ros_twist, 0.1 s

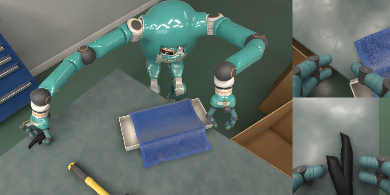R 657 -712 5, 35 -35 -87, -58 -81 9, 48, tips 0 -33 129, 12 32 131, -12 32 130. L 711 98 108, 46 9 -89, -22 -95 -21, 29, tips 0 24 145, 12 -22 146, -12 -22 146. Camera 1039 -243 773, -60 5 -80, 9 100 -1

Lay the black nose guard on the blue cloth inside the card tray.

right_twist: {linear: {x: 0.000, y: 0.000, z: 0.000}, angular: {x: 0.00, y: 0.00, z: 0.00}}
right_gripper: {position: 0.048}
right_thumb: {thumb_x: 0.000, thumb_y: 0.000, thumb_z: 0.000}
right_index: {index_x: 0.000, index_y: 0.000, index_z: 0.000}
right_middle: {middle_x: 0.000, middle_y: 0.000, middle_z: 0.000}
left_twist: {linear: {x: 0.000, y: 0.000, z: 0.000}, angular: {x: 0.00, y: 0.00, z: 0.00}}
left_gripper: {position: 0.029}
left_thumb: {thumb_x: 0.000, thumb_y: 0.000, thumb_z: 0.000}
left_index: {index_x: 0.000, index_y: 0.000, index_z: 0.000}
left_middle: {middle_x: 0.000, middle_y: 0.000, middle_z: 0.000}
